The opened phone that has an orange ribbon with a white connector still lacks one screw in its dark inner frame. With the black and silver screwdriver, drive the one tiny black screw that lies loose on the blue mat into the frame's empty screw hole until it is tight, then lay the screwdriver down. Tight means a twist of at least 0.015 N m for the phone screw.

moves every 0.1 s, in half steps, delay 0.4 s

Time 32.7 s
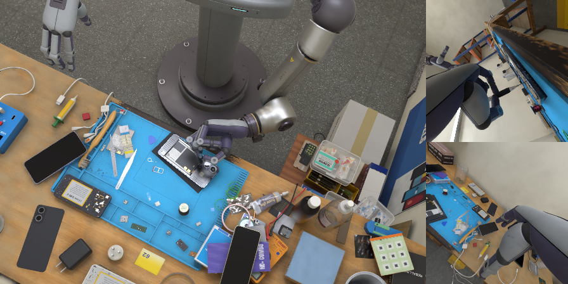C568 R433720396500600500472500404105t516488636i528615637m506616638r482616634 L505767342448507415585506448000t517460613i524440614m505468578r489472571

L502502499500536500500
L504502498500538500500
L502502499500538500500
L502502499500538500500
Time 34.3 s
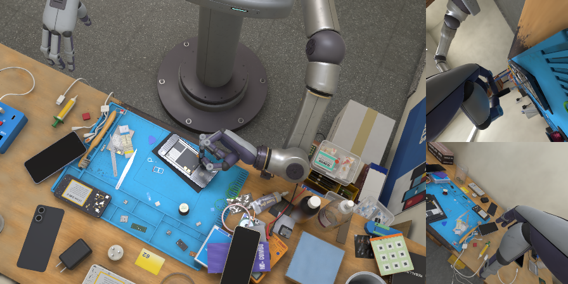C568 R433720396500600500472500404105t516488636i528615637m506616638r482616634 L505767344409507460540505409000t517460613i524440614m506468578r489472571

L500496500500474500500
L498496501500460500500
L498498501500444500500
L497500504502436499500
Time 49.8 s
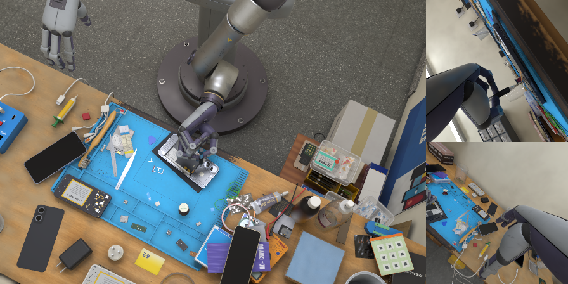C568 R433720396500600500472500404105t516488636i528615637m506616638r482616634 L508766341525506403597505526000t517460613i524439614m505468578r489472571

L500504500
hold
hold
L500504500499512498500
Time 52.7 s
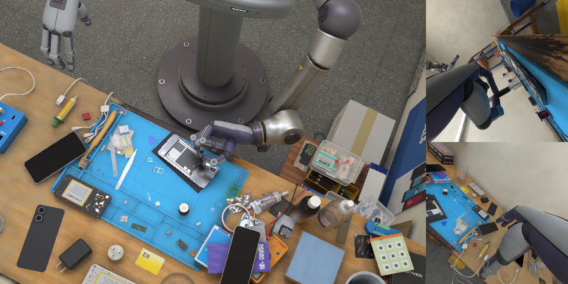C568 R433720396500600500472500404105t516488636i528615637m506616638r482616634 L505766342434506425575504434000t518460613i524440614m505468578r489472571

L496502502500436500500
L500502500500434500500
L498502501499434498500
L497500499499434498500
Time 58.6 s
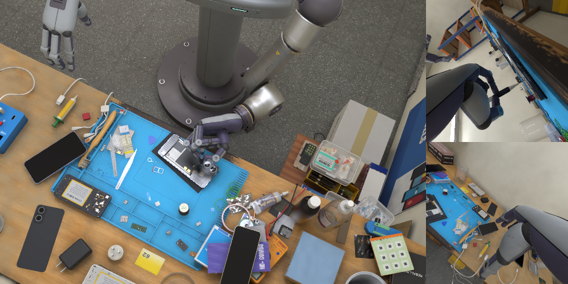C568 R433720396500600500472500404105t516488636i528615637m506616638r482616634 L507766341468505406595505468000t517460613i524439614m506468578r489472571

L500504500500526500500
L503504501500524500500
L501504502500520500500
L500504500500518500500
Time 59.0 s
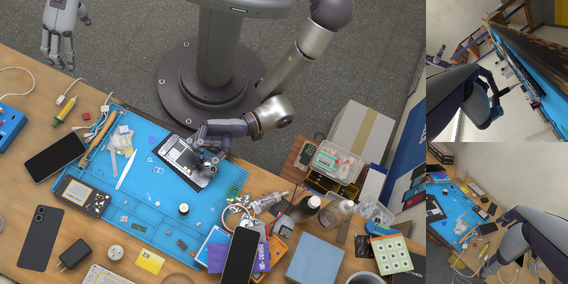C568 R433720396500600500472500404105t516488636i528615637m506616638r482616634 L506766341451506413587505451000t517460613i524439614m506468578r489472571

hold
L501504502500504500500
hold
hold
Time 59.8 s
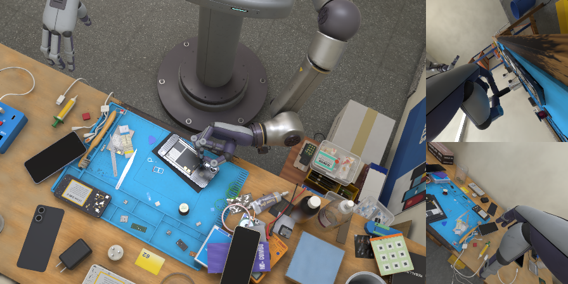C568 R433720396500600500472500404105t516488636i528615637m506616638r482616634 L506766342433506426574505433000t517460613i524439614m506468578r489472571

L498494501500478500500
L498498501500476500500
L497498499500460500500
L497498499500444500500
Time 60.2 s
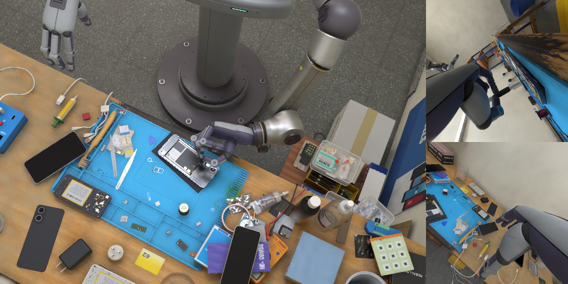C568 R433720396500600500472500404105t516488636i528615637m506616638r482616634 L506765342435505424576504436000t518460613i524440614m506468578r489472571

L498500501500438500500
L500502500500434500500
L498502501499434498500t500491493i499508495
L496500502499434498500
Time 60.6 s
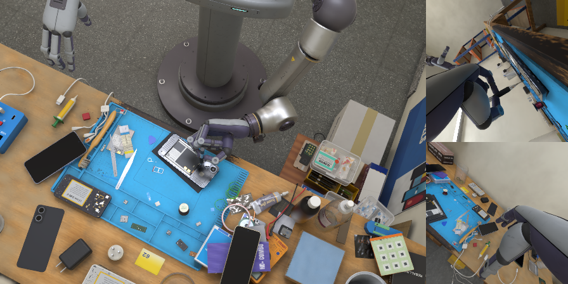C568 R433720396500600500472500404105t516488636i528615637m505616638r482616634 L506765341453505412588505453000t518460613i524440614m505468578r489472571

L497500499500434500500
L496500500500432500500
L496500500500432500500
L496498500501436502500
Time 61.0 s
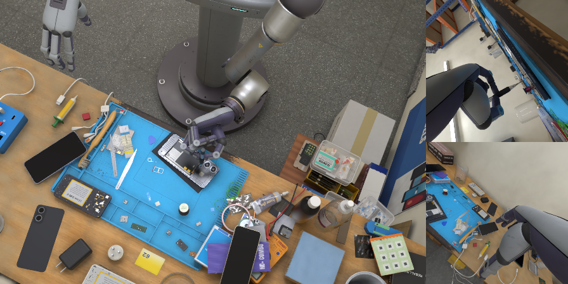C568 R433720396500600500472500404105t516488636i528615637m506616638r482616634 L507765340492505400600505492000t518460613i524440614m505468578r489472571

L496502500501442502500
L496504500500452500500
L497504499500472500500
L498502501
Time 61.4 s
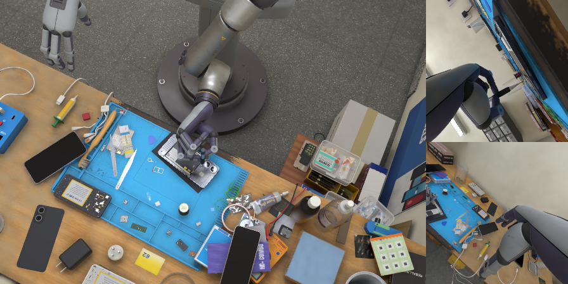C568 R433720396500600500472500404105t516488636i528615637m505616638r482616634 L509765341539505408592505539000t518460613i524440614m506468578r489472571

hold
hold
L501500497
hold
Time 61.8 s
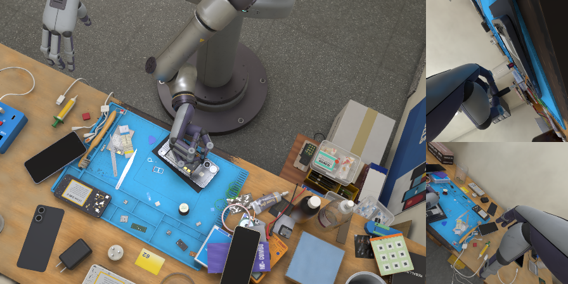C568 R433720396500600500472500404105t516488636i528615637m506616638r482616634 L510766342572505430569505572000t518460613i524440614m506468578r489472571

hold
hold
L500500500499500503500
L498500501497498504500
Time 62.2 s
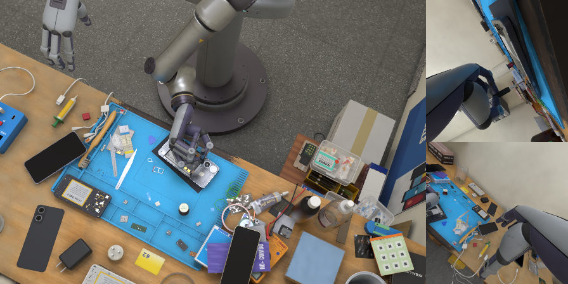C568 R433720396500600500472500404105t516488636i528615637m505616638r482616634 L510766342572505431569505572000t518460613i524440614m506468578r489472571

hold
hold
L502502499
L500504500
L500506500
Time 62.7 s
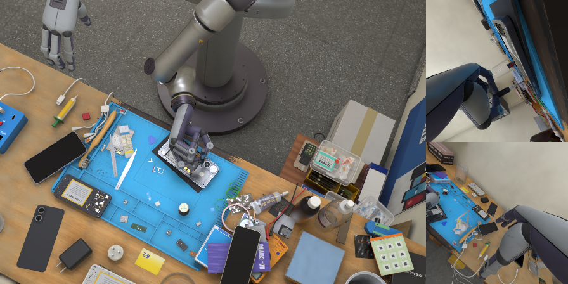C568 R433720396500600500472500404105t516488636i528615637m505616638r482616634 L510766342572506431568507573000t518460613i524440614m505468578r489472571

L500506500
hold
hold
hold
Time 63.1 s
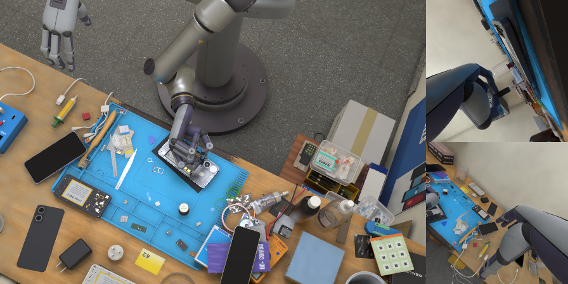C568 R433720396500600500472500404105t516488636i528615637m505616638r482616634 L510766342572506431568507573000t518460613i524440614m505468578r489472571

L500500500
L500496500
hold
L498498501
hold
L500502500
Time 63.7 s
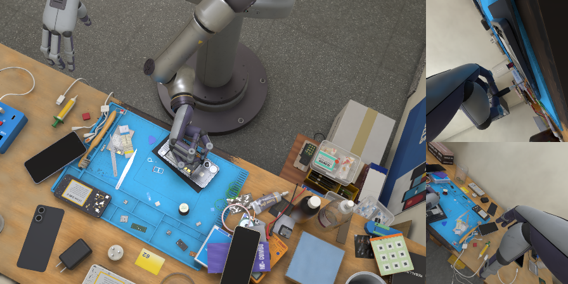C568 R433720396500600500472500404105t516488636i528615637m506616638r482616634 L510766342572506431568507573000t517460613i524440614m506468578r489472571

L500504500
L500506500
hold
hold
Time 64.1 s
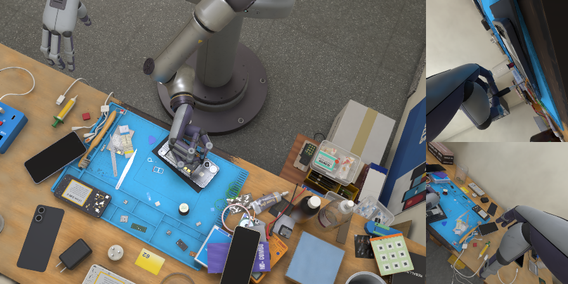C568 R433720396500600500472500404105t516488636i528615637m505616638r482616634 L510766342572506431568507573000t517460613i524440614m505468578r489472571

hold
L500498500
L500494500
L503494501499500503500
L503498501498500505500
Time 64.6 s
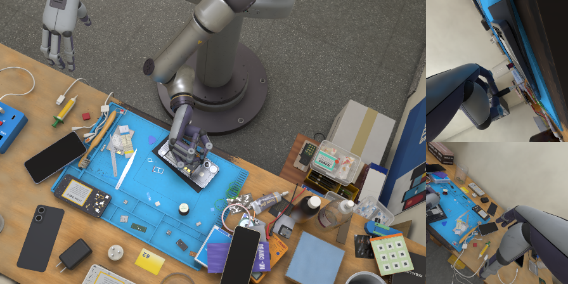C568 R433720396500600500472500404105t516488636i528615637m505616638r482616634 L510767342572506431568507573000t517460613i524440614m505468578r489472571

L500500500497500504500
L500500500
L500500500t501491492i500507497
hold
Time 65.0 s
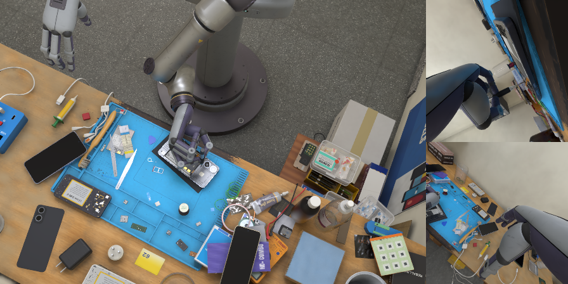C568 R433720396500600500472500404105t516488636i528615637m505616638r482616634 L510766342572507431568508573000t517460614i524440614m505468578r489472571

hold
hold
hold
L500502500
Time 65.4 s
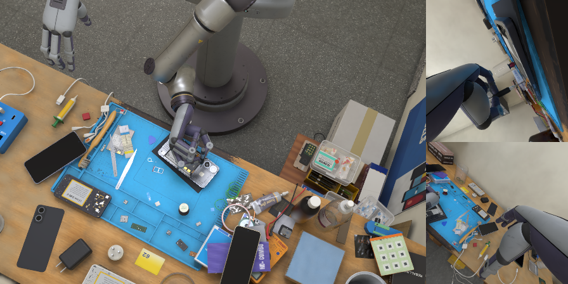C568 R433720396500600500472500404105t516488636i528615637m506616638r482616634 L510766342572507431568510572000t518460613i524440614m506468578r489472571

L500504500
L500506500
L500506500
hold
hold
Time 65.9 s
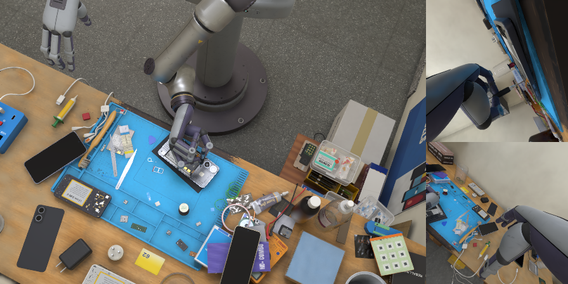C568 R433720396500600500472500404105t516488636i528615637m505616638r482616634 L510766342572507431568509572000t518460613i524440614m506468578r489472571

hold
L503502501
hold
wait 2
L500504500500506500500
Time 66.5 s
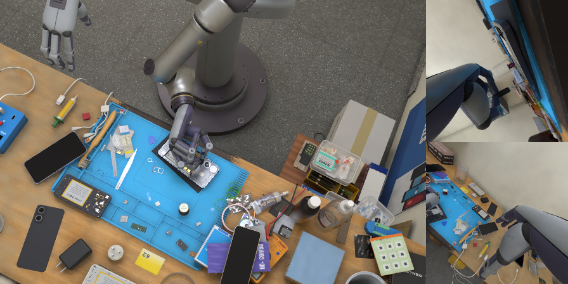C568 R433720396500600500472500404105t516488636i528615637m506616638r482616634 L510767342572507431568510572000t517460613i524440614m505468578r489472571

L501504502500512500500
L503504501500520500500
L503504501500526500500
L503504501502528499500
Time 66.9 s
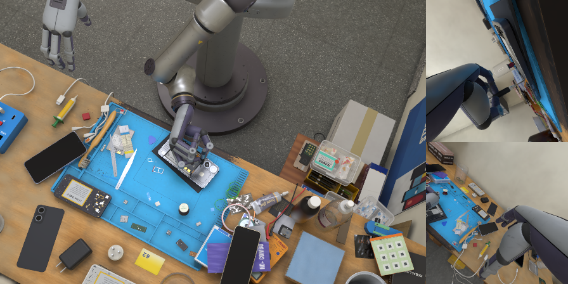C568 R433720396500600500472500404105t516488636i528615637m505616638r482616634 L510767342572507431568510572000t517460613i524440614m505468578r489472571

L501504502502528499500
L501504502500528500500
L501504502500528500500
L502504499500528500500
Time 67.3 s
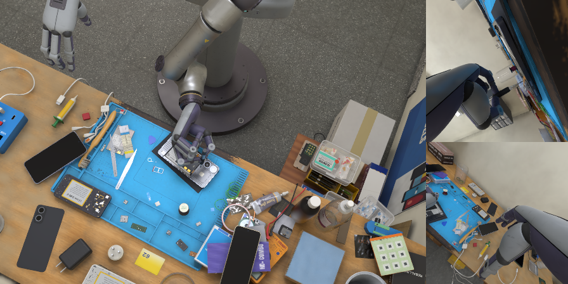C568 R433720396500600500472500404105t516488636i528615637m506616638r482616634 L510766342560506420579510560000t517460613i524440614m505468578r489472571

L500504500500530500500
L503504501502530499500
L503504501502528499500
L501504502500528500500
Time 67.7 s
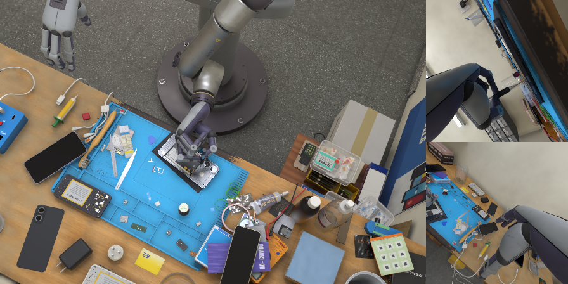C568 R433720396500600500472500404105t516488636i528615637m505616638r482616634 L509766341543506410590510543000t517460613i524440614m506468578r489472571

L501504502500528500500
L503504501500526500500
L501504502500522500500
hold
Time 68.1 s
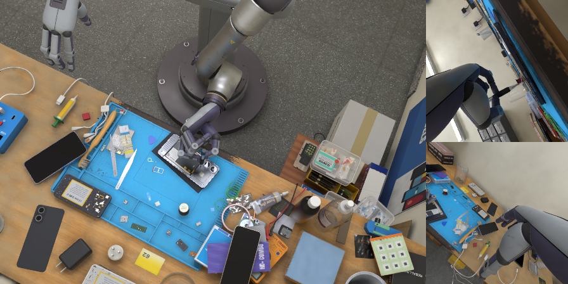C568 R433720396500600500472500404105t516488636i528615637m506616638r482616634 L509766341523506403597510524000t517460613i524440614m506468578r489472571

L500504500502506499500
L500504500
L500504500500500500500
hold
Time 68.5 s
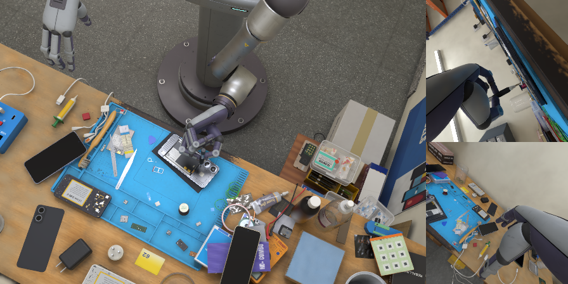C568 R433720396500600500472500404105t516488636i528615637m505616638r482616634 L508766341508506400599510508000t517460613i524440614m505468578r489472571

L501504502
hold
L500500500
L500496500
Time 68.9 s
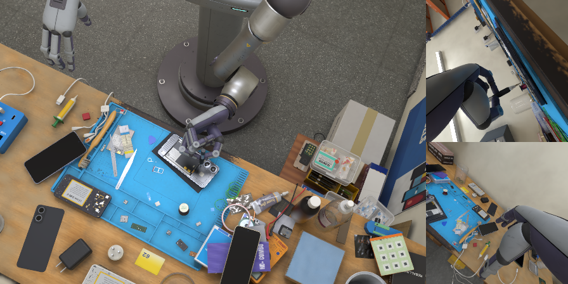C568 R433720396500600500472500404105t516488636i528615637m505616638r482616634 L508766341506506400599510506000t517460613i524440614m505468578r489472571

L498494501499500498500
L497496499497500495500
hold
L500502500
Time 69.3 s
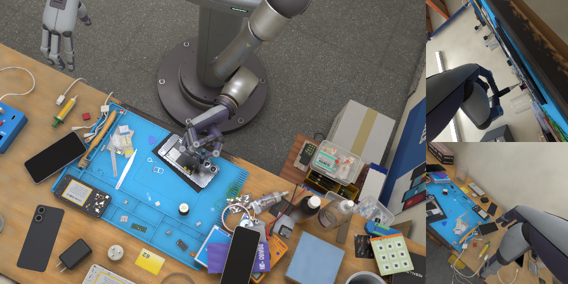C568 R433720396500600500472500404105t516488636i528615637m505616638r482616634 L508766341506507400599510506000t518460613i524440614m506468578r489472571

hold
hold
hold
L499500498501500497500
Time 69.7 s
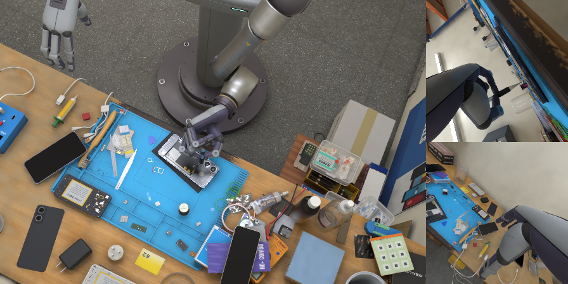C568 R433720396500600500472500404105t516488636i528615637m506616638r482616634 L508766341506505400600507506000t518460613i524440614m506468578r489472571

L499498498
L500498500
hold
L500502500
L500504500
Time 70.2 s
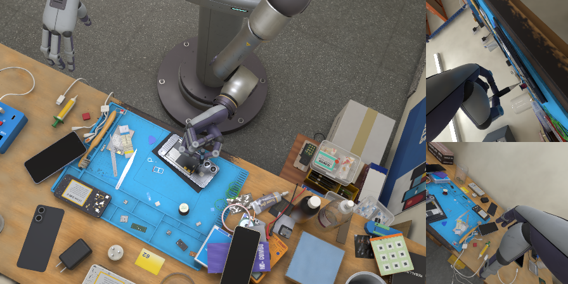C568 R433720396500600500472500404105t516488636i528615637m506616638r482616634 L508766341506506400600506506000t518460613i524440614m505468578r489472571

L500506500
L500506500
hold
hold
hold
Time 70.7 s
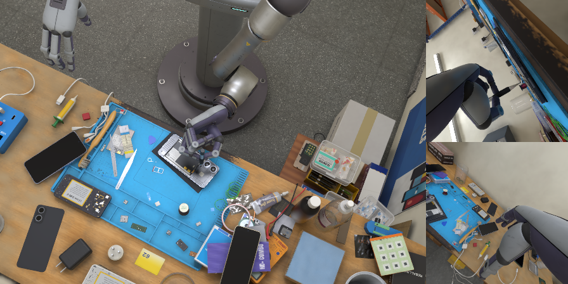C568 R433720396500600500472500404105t516488636i528615637m505616638r482616634 L508766341506506400600506506000t518460613i524440614m506468578r489472571

L500502500
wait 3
L500504500499506498500
L500504500500514500500
L502504499500520500500
L503504501500524500500
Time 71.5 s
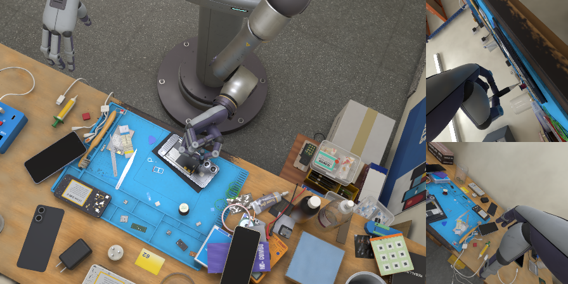C568 R433720396500600500472500404105t516488636i528615637m506616638r482616634 L508766341506506400600506506000t517460613i524440614m505468578r489472571

L503504501500528500500
L503504501500530500500
L503504501500530500500
L500504500500528500500
